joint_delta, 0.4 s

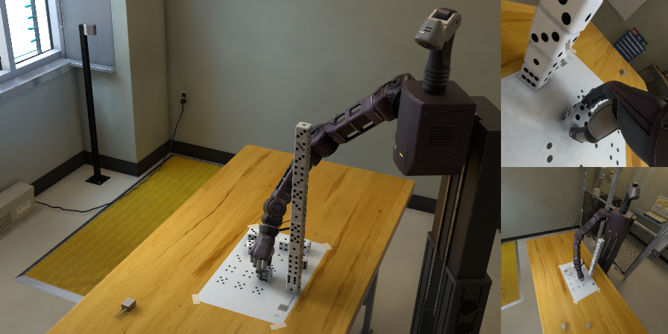R joints 47 26 -97 57 109 -18 -58, 469 -76 30, 0 -1 -100, 46 89 0, 35, tips 13 14 105, 20 62 106, 6 61 106, -9 33 56, -18 33 50. Torso joints 880. Base. Camera 661 1537 1261, -7 -88 -47, -100 7 2

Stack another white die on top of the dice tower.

R500500500500500500500484t501512498i500494498m500495498r500500498l500501499 B500500500
